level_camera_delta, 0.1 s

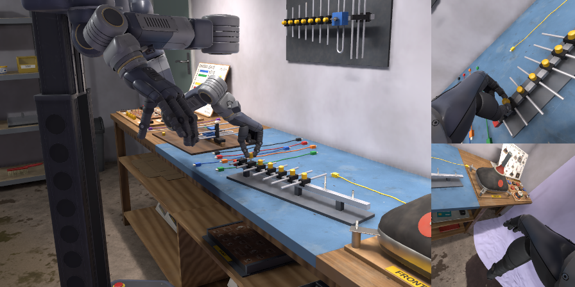R -102 188 821, 0 100 0, 91 0 -42, 96, tips 15 -12 123, 21 106 124, 4 106 125, -13 107 122, -28 104 102. L 98 361 1291, 1 100 2, -93 1 -37, 3, tips 16 -33 124, 17 -57 126, 7 -45 63, -10 -43 56, -22 -41 51. Base. Camera 452, -1 24 97, 100 4 0

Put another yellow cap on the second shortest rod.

R500500500500500500500 L500507500500500500497t501490497i501511496r500500500l501501501 B500500500
